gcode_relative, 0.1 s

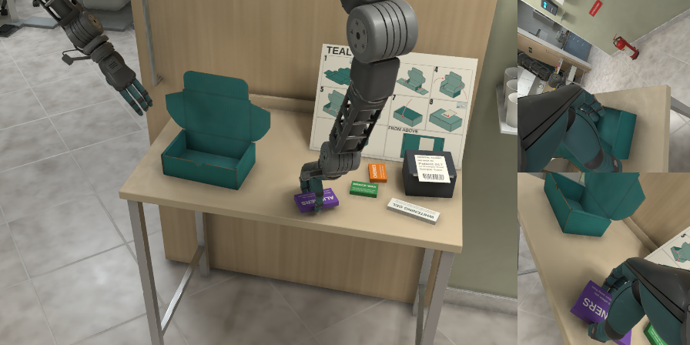R 9 -279 830, 0 0 -100, 74 67 0, 53, tips 15 13 124, 21 81 125, 4 81 125, -12 80 121. L 26 237 983, 33 -22 -92, 54 84 -1, 73, tips 15 -3 124, 21 -91 126, 4 -90 125, -13 -92 121. Base. Camera -1166 -656 1807, 74 33 -59, 40 -92 -1

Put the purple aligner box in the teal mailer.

T1 G91 G1 X-2.0 Y19.3 Z8.8 A0.0 B0.0 C2.8 S38.2
T2 G91 G1 X0.0 Y0.0 Z0.0 A0.0 B0.0 C0.0 S73.0
